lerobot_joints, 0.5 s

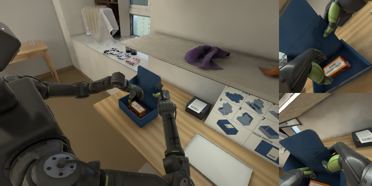R joints 54 36 -57 94 53 -34 82, 602 -29 1034, 11 88 -47, 99 -13 -1, 2, tips 14 41 121, 21 58 124, 4 59 124, -12 59 122, -27 60 109. L joints 52 18 -52 106 22 -99 48, 520 52 977, 3 6 -100, -99 10 -2, 63, tips 15 -7 124, 21 -84 126, 4 -87 125, -13 -85 122, -27 -84 111. Torso joints 457. Base. Camera 102 -405 1518, 55 56 -61, 72 -70 1
{"right_j1.pos": 54.3, "right_j2.pos": 36.0, "right_j3.pos": -57.1, "right_j4.pos": 94.4, "right_j5.pos": 53.4, "right_j6.pos": -33.5, "right_j7.pos": 81.6, "right_grip.pos": 2, "right_thumb_x.pos": 13.8, "right_thumb_y.pos": 40.9, "right_thumb_z.pos": 121.3, "right_index_x.pos": 20.6, "right_index_y.pos": 58.0, "right_index_z.pos": 123.8, "right_middle_x.pos": 4.5, "right_middle_y.pos": 58.5, "right_middle_z.pos": 123.7, "right_ring_x.pos": -12.4, "right_ring_y.pos": 58.7, "right_ring_z.pos": 121.8, "right_little_x.pos": -26.7, "right_little_y.pos": 59.7, "right_little_z.pos": 108.6, "left_j1.pos": 52.4, "left_j2.pos": 17.5, "left_j3.pos": -51.7, "left_j4.pos": 105.6, "left_j5.pos": 22.5, "left_j6.pos": -99.3, "left_j7.pos": 47.7, "left_grip.pos": 66, "left_thumb_x.pos": 14.9, "left_thumb_y.pos": -7.3, "left_thumb_z.pos": 124.4, "left_index_x.pos": 21.2, "left_index_y.pos": -84.3, "left_index_z.pos": 125.8, "left_middle_x.pos": 3.7, "left_middle_y.pos": -86.7, "left_middle_z.pos": 125.4, "left_ring_x.pos": -12.6, "left_ring_y.pos": -85.4, "left_ring_z.pos": 122.0, "left_little_x.pos": -26.8, "left_little_y.pos": -83.7, "left_little_z.pos": 110.7, "t1.pos": 456.8, "forward.pos": 0.0, "left.pos": 0.0, "turn_left.pos": 0.0}

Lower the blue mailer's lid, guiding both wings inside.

{"right_j1.pos": 54.4, "right_j2.pos": 36.0, "right_j3.pos": -57.1, "right_j4.pos": 94.3, "right_j5.pos": 53.3, "right_j6.pos": -33.7, "right_j7.pos": 81.7, "right_grip.pos": 0, "right_thumb_x.pos": 16.6, "right_thumb_y.pos": 57.7, "right_thumb_z.pos": 114.4, "right_index_x.pos": 20.1, "right_index_y.pos": 44.9, "right_index_z.pos": 118.5, "right_middle_x.pos": 4.5, "right_middle_y.pos": 51.5, "right_middle_z.pos": 119.7, "right_ring_x.pos": -12.4, "right_ring_y.pos": 54.8, "right_ring_z.pos": 120.3, "right_little_x.pos": -26.6, "right_little_y.pos": 59.0, "right_little_z.pos": 108.7, "left_j1.pos": 36.7, "left_j2.pos": 47.3, "left_j3.pos": -33.2, "left_j4.pos": 123.8, "left_j5.pos": 47.3, "left_j6.pos": -72.4, "left_j7.pos": 24.6, "left_grip.pos": 53, "left_thumb_x.pos": 15.0, "left_thumb_y.pos": -18.1, "left_thumb_z.pos": 124.5, "left_index_x.pos": 21.2, "left_index_y.pos": -80.9, "left_index_z.pos": 125.8, "left_middle_x.pos": 3.7, "left_middle_y.pos": -81.8, "left_middle_z.pos": 125.5, "left_ring_x.pos": -12.6, "left_ring_y.pos": -83.3, "left_ring_z.pos": 122.0, "left_little_x.pos": -27.9, "left_little_y.pos": -84.7, "left_little_z.pos": 109.0, "t1.pos": 456.8, "forward.pos": 0.0, "left.pos": 0.0, "turn_left.pos": 0.0}
